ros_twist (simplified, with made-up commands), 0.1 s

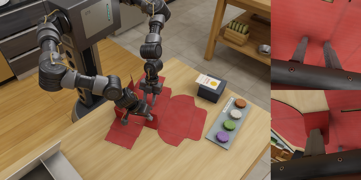R 665 -205 47, 34 43 -84, -90 -12 -43, 0. L 580 -105 17, 8 -25 -96, 96 29 0, 35. Base. Camera 1062 -727 938, -47 50 -73, 76 65 -3

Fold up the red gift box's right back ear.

right_twist: {linear: {x: -0.009, y: 0.041, z: -0.083}, angular: {x: 0.00, y: 0.00, z: 0.00}}
right_gripper: {position: 0.000}
left_twist: {linear: {x: 0.000, y: 0.000, z: 0.000}, angular: {x: 0.00, y: 0.00, z: 0.00}}
left_gripper: {position: 0.036}
cmd_vel: {linear: {x: 0.000, y: 0.000}, angular: {z: 0.00}}
